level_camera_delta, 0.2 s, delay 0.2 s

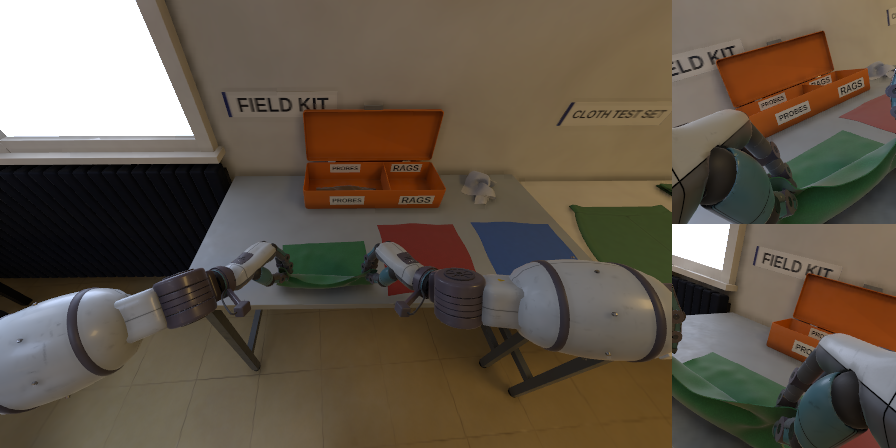R 90 550 361, -37 90 22, -22 -32 92, 0, tips 21 52 152, 29 67 153, 6 64 154. L -140 550 361, 36 90 23, -21 32 -93, 0, tips 24 -54 152, 31 -71 154, 6 -65 153. Base. Head 0 45. Camera 1449, 0 71 71, 100 0 0

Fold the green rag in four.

R501493528478500499500t503519492i500488495m500492496 L500494526478500500500t500483493i499514494m500503498 B500500500
